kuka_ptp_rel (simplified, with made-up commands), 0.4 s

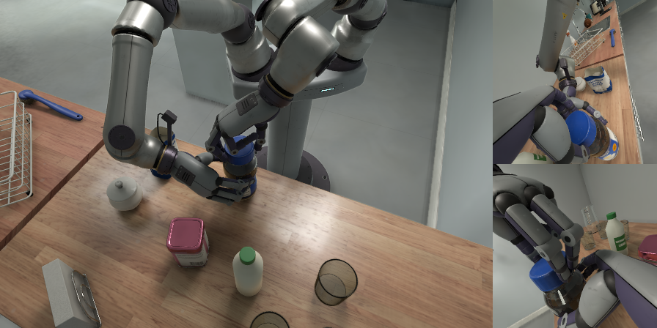R joints 26 43 72 47 73 -47, 510 -282 85, -35 77 -53, 92 38 -5, 67, tips 15 6 137, 26 91 138, 6 88 138, -15 84 133. L joints -46 69 33 10 64 -44, 507 -275 162, 1 0 -100, -8 100 0, 60, tips 16 -14 137, 26 -91 138, 5 -90 138, -11 -28 72. Camera 928 -320 654, -61 8 -79, 16 99 -2

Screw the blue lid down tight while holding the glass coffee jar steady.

R: GRIP(52.3)
R: SET_ring({ring_x 0.0, ring_y -1.1, ring_z 0.6})
L: PTP_REL {A1 -0.03, A2 -0.72, A3 1.39, A4 -0.06, A5 -1.06, A6 0.25}
L: GRIP(79.3)
L: SET_thumb({thumb_x -0.8, thumb_y 11.5, thumb_z -0.1})
L: SET_index({index_x 1.2, index_y -6.6, index_z 0.0})
L: SET_middle({middle_x 0.0, middle_y -9.3, middle_z -0.1})
L: SET_ring({ring_x 0.0, ring_y -1.0, ring_z 9.4})
